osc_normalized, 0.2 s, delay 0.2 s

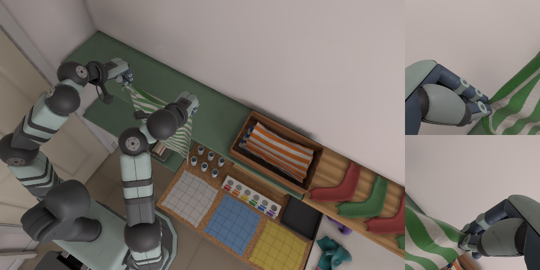R 492 -89 816, 25 2 -97, 97 6 25, 0, tips 11 37 105, 18 42 105, 4 42 107, -10 38 102. L 492 135 803, 24 -2 -97, -97 7 -24, 0, tips 15 -32 106, 18 -43 106, 4 -36 104, -11 -38 102. Base. Camera 179 -287 1431, 39 17 -91, 50 -86 6

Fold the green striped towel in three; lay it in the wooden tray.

[0.000, 0.000, 0.000, 0.000, 0.000, 0.000, 1.00, 0.000, 0.000, 0.000, 0.000, 0.000, 0.000, 0.000, 0.000, 0.000, 0.000, 0.000, 0.000, 0.000, 0.000, 0.000, 0.000, 0.000, 0.000, 1.00, 0.000, 0.000, 0.000, 0.000, 0.000, 0.000, 0.000, 0.000, 0.000, 0.000, 0.000, 0.000, 0.000, 0.000, 0.000]
